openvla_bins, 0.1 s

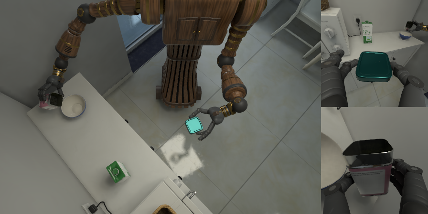R -640 -41 1194, -19 96 -21, -55 -28 -79, 68, tips 0 -49 145, 23 36 147, 0 37 147, -23 37 147. L 180 89 1061, -88 43 22, -35 -89 30, 74, tips 0 46 145, 23 -77 145, 0 -46 146, -23 -77 145. Camera 1249, 0 -32 -95

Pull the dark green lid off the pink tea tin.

130 129 127 128 115 132 106 128 128 128 128 128 128 128 128 128 128 128 128 129 129 128 128 128 128 120 128 128 128 128 128 128 128 128 128 128 128 128
